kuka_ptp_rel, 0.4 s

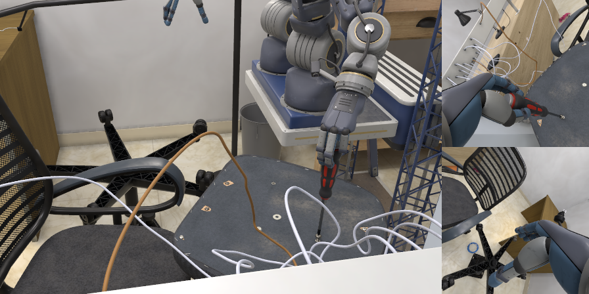R joints -18 -14 11 132 -29 32 50, 521 8 951, 0 0 -100, 100 0 0, 81, tips 13 -10 103, 18 89 104, 3 90 105, -11 90 102. L joints 35 20 -55 122 -99 -36 82, 337 582 859, 2 5 -100, -62 -78 -5, 21, tips 12 -20 104, 19 -52 105, 5 -55 105, -8 -36 47. Torso joints 359. Camera 651 1224 1289, -16 -84 -51, -98 18 1

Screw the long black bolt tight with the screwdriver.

L: PTP_REL {A1 17.51, A2 10.07, A3 8.76, A4 -16.54, A5 -14.78, A6 -36.37, A7 -26.31}
L: GRIP(5.9)
